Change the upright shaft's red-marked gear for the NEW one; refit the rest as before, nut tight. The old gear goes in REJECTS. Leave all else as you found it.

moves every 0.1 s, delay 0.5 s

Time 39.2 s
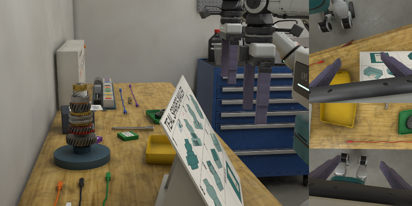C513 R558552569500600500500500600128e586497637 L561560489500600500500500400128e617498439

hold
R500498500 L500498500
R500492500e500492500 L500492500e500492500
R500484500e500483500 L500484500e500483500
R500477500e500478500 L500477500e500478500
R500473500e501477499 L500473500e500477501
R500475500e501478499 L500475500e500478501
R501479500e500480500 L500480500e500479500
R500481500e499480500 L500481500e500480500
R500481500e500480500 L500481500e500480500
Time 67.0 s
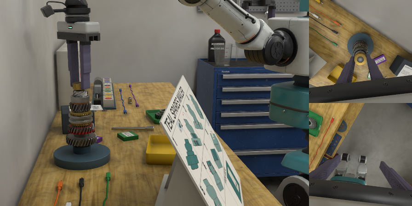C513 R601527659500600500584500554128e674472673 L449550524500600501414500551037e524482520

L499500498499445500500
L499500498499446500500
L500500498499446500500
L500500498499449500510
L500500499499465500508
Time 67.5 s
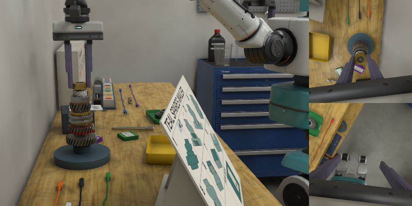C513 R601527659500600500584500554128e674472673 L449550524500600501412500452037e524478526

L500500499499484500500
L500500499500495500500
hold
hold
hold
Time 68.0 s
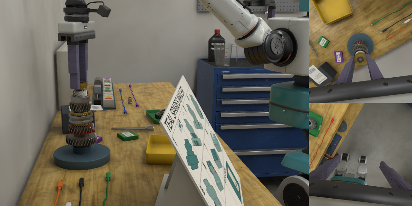C513 R601527659500600500584500554128e674472673 L449550524499600500483500401040e523476533

hold
hold
hold
L500500500499523500500
L500500500499546500500
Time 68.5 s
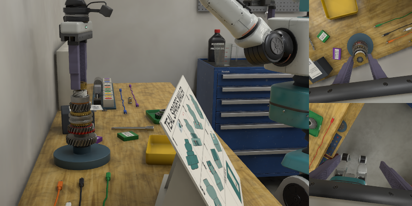C513 R601527659500600500584500554128e674472673 L449550523499600500488500401045e523476533

L501501500500554499500
L500500500500554499500
L499500500500555500500
L500500500500555500500
L501500500500555500500
L500500500500554500500
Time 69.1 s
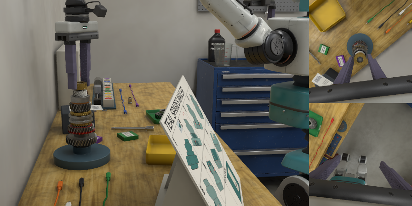C513 R601527659500600500584500554128e674472673 L449550523500600500438500422045e524477529

L500500500500554500500
L500500500500555500500
L500500500499555500500
L500500500499554500500
L500500500500554500500
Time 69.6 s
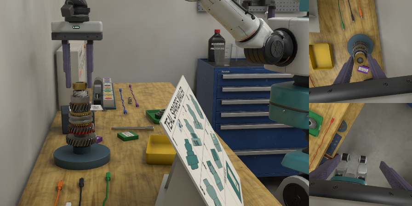C513 R601527659500600500584500554128e674472673 L449550523500600500401500514045e524480522

L500500500500555500500
L500501500500555499500
L499500501500555499500
L500500500500554500500
L500500500500554500500
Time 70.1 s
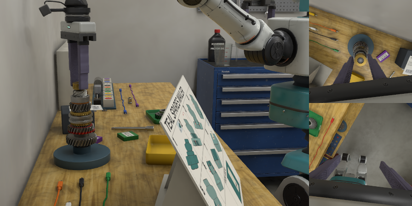C513 R601527659500600500584500554128e674472673 L449550523499600499461500592045e524484517

L500500500500555500500
L500500500500555500500
L500500500500555500500
L500500500499555500500
L500500500499554500500
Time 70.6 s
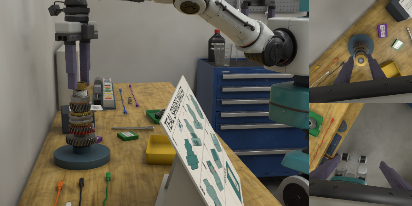C513 R601527659500600500584500554128e674472673 L449550524500600500560500580045e523489513

L500501500500554499500
L500500500500555499500
L500500500500555500500
L501500500499555500500
L500500500499551500500
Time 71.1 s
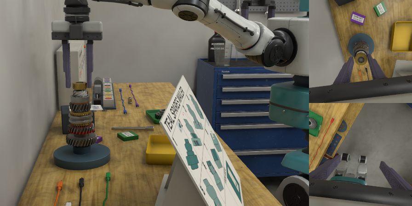C513 R601527659500600500584500554128e674472673 L449550524499600499599501489045e523493511

L500500500500531500500
L500500500500511500500
hold
L500500500500500499460
L500500500500499499460
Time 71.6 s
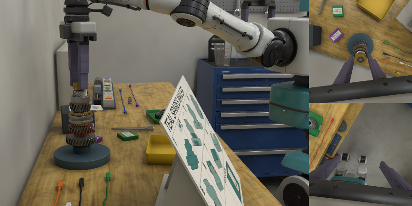C513 R601527659500600500584500554128e674472673 L449550524499600499542500409045e522496509

L500501500500499500460
L500500500500500501463
L500500500500496500500
L500500500500477500500
L500500500500457500500
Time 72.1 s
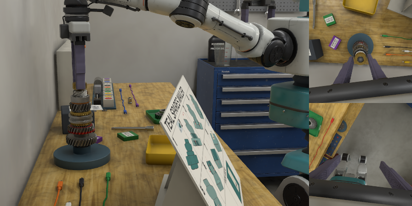C513 R601527659500600500584500554128e674472673 L449550523500600500533500406037e521496510

L500500500500448500500
L500500501500446501500
L500500501500445501500
L499500501500445500500
L499500501501446501500
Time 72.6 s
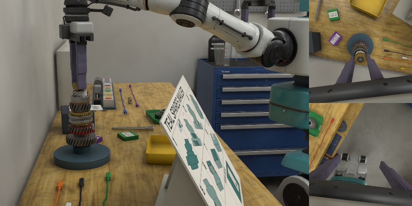C513 R601527659500600500584500554128e674472673 L449550523500600500563500422037e522495510

L499500501501446501500
L498500501500446501500
L498500501500446501500
L498500501500445501500
L497500501500445501500e502489508
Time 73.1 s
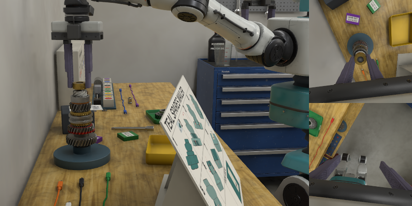C513 R601527659500600500584500554128e674472673 L449550523500600499599500514037e523492511

L497500500500446501500
L497500500500446501500
L497500500500445501500
L497500500499445501500
L497500499499446501500
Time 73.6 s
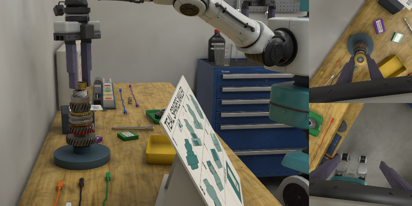C513 R601527659500600500584500554128e674472673 L450550523501600500539500592037e523488514

L497500499499446501500
L497500499499445501500
L497500498499445501500
L498500498499446501500
L498500498499446501500
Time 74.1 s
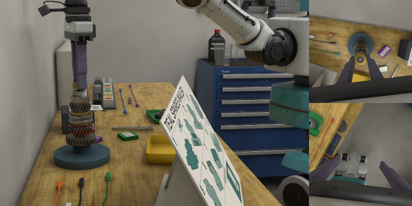C513 R601527659500600500584500554128e674472673 L450550524501600500441500581037e524483518

L498500498499445500500
L499500498499445500500
L499500498499446500500
L499500498499446500500
L500500498499446500500
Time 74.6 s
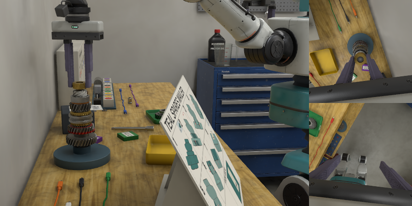C513 R601527659500600500584500554128e674472673 L449550524500600501400500491037e524479523

L500500498499449500510
L500500499499465500508
L500500499499484500500
L500500500500495500500
hold
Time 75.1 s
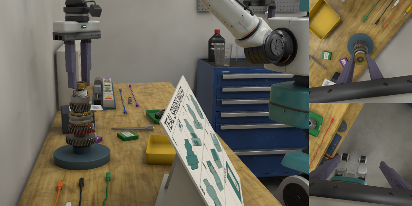C513 R601527659500600500584500554128e674472673 L449550524499600500456500410037e524476530

hold
hold
hold
L500500500500522499500
L500500500500545499500
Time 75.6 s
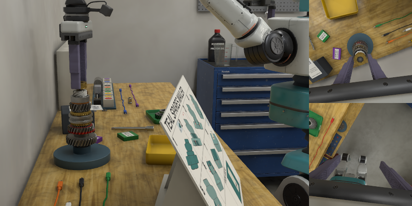C513 R601527659500600500584500554128e674472673 L449550524499600500489500401045e524475533

L500501500500553500500
L500500500500553500500
L500500500500553500500
L500500500500553500500
L500500500500553500500
L500500500500553500500
L500500500500554500500
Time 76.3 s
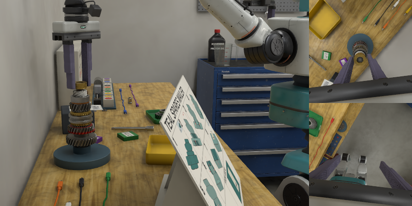C513 R601527659500600500584500554128e674472673 L449550524500600500425500434045e524477528

L500500500500554500500
L500500500499553500500
L500500500500553500500
L500500500500553500500
L500500500500553500500
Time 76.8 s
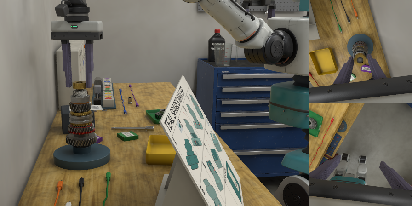C513 R601527659500600500584500554128e674472673 L449550524500600500404500529045e524481521

L500501500500553500500
L500500500500549500500
L500500500500531500500
L500500500500511500500
hold
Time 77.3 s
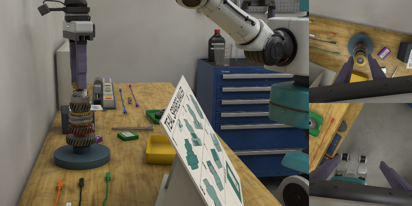C513 R601527659500600500584500554128e674472673 L449550524500600500474500597045e524485516

L500500500500499500460
L500500500500499500460
L500500500500500500460
hold
hold
